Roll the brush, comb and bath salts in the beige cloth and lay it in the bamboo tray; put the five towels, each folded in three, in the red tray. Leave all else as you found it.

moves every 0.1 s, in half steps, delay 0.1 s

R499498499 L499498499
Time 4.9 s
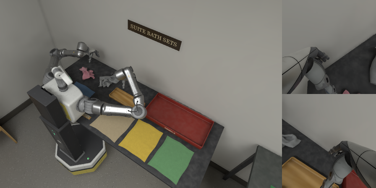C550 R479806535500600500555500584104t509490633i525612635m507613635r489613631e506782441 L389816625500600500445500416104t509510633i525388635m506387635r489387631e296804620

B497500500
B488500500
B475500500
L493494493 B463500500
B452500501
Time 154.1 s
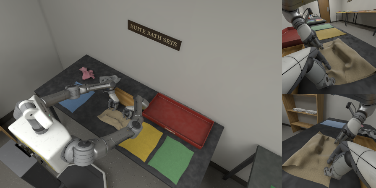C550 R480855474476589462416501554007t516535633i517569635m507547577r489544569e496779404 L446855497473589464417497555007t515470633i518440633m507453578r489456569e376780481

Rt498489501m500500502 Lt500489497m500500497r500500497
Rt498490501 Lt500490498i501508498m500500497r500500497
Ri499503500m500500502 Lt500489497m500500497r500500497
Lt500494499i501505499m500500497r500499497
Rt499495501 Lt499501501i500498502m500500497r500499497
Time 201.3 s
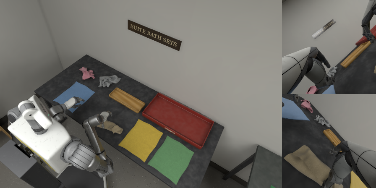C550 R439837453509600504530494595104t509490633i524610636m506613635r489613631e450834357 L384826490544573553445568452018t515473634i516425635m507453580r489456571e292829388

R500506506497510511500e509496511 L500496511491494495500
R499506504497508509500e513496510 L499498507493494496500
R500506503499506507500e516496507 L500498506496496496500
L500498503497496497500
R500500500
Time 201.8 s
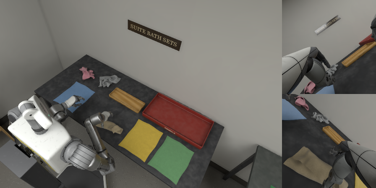C550 R438839455500600501537499593104t509490633i524610636m506613635r489613631e453833360 L384826493545574550451567445018t515473634i516425635m507453580r489456571e297831389

R499498499500502500500
hold
R500498497500500500500
R501502499e513496501
R501506499e520494500
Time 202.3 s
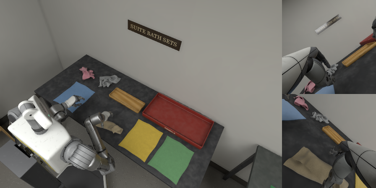C550 R438839455500600500538500593104t509490633i524610636m506613635r489613631e454833360 L384826493544574550451567444018t515473634i516425635m507453580r489456571e298831389

R501512499e527492498
R499522499e528494494
R500528500e518498490
R500530500
R500530500
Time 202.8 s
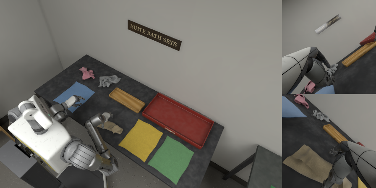C550 R438845456500600500538500593104t509490633i524610636m506613635r489613631e459832358 L384826493544574550451567444018t515473634i516425635m507453580r489456571e298831389

R500530500
R500528500
R501526499
R501522499
R501516499
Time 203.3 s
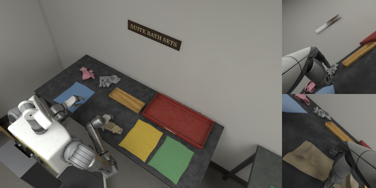C550 R438853456500600500538500593104t509490633i524610636m506613635r489613631e458833355 L384826493544574550451567444018t515473634i516425635m507453580r489456571e298831389

R501508499
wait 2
R499498499t501504501i500501500m500498500r500498500
Rt501507501i500498500m500495500r500495500
Rm500495500
Rt501504500i500496500m500495500r500495500
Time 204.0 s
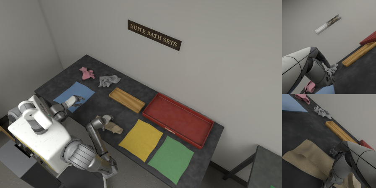C550 R438854456500600500538500593100t509494634i524610636m506610635r489611631e458833355 L384826493544574550451567444018t515473634i516425635m507453580r489456571e298831389

Rt501503500i501496500m500495500r500495500
Rt501504500m500495500r500495500
Rt501504500i500497500m500495500r500495500
Rt501504500i500497500m500495500r500495500
Rt501504500i500497500m500495500r500495500
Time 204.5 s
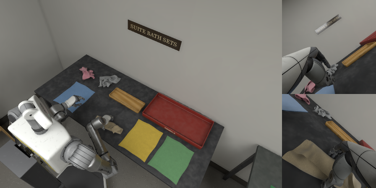C550 R438854456500600501538500593086t510501634i525603636m506602635r489603631e458833355 L384826493544574550451567444018t515473634i516425635m507453580r489456571e298831389

Rt501504500i500497500m500495500r500495500
Rt501504500i500497500m500495500r500495500
Rt501504500i500497500m500495500r500495500
Rt501504500i500497500m501495500r500495500
Rt501504500i500497499m501495500r500495500
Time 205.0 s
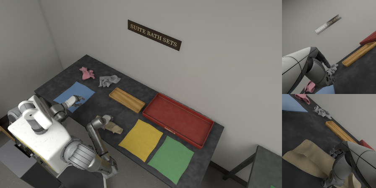C550 R438854456500600501538500593074t511506634i525598636m506595635r489595631e458833355 L384826493544574550451567444018t515473634i516425635m507453580r489456571e298831389

Rt501504500i500497499m500495500r500495500
Rt501504500i500496500m500495500r500495500
Rt501505500i500494500m500495500r500495500
Rt501505500i500494500m500495500r500495500
Rt501505500i500495500m500495500r500495500
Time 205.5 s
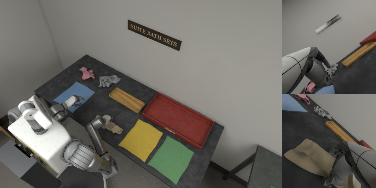C550 R438854456500600501538500593062t512511634i525591635m507586635r489587631e458833355 L384826493544574550451567444018t515473634i516425635m507453580r489456571e298831389

Ri500495500m500495500r500495500
Rt500501500i500495500m500495500r500495500
Rt500501500i500495500m500494500r500495500
Rt500501500i500495500r500494500
Ri500495500m500494499r500494500
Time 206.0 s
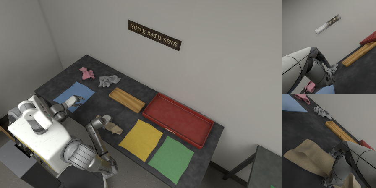C550 R438854456500600501538499593059t512509634i525584635m507583636r489584632e458833355 L384826493544574550451567444018t515473634i516425635m507453580r489456571e298831389

Rt500502500i500495500m500494499r500494499
Ri500496500m500494499r500494499
Rt500503500i500495500m500494500r500494499
Ri500495500r500494500
Rt501504500i500495500m500494499r500494500
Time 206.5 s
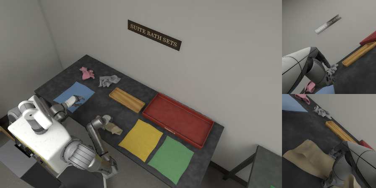C550 R438854456500600501538499593058t511504634i525578635m507578636r489579632e458833354 L384826493544574550451567444018t515473634i516425635m507453580r489456571e298831389

Rt501504500i500495500m500493499r500494500
Rt501504500i500494499r500498499
Rt501504500i500493499m500498499
Rt501503500
Rt501508500i499496499m500496498
Rt501514500i499493498m500495498
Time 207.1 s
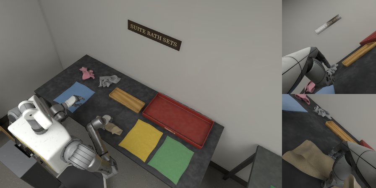C550 R438854456500600501538499593057t511502634i526575636m507576636r489578632e458833354 L384826493544574550451567444018t515473634i516425635m507453580r489456571e298831389

Rt501520500i499490498m500493498r500497499
Rt501519500
Rt501519500
Rt501519500r500498500
Rt501519500
Rt501519500
Rt501519500
